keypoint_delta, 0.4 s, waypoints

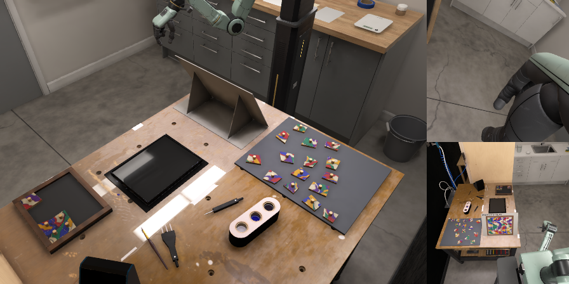R -246 853 1627, -1 100 0, -90 -1 -44, 17, tips 20 31 149, 20 82 151, 8 52 90, -13 48 80. Base. Camera 1027, 0 69 72, 100 0 0

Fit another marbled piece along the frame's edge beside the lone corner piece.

R500501500t500500500i500499500m500500500r500500500 B423504434
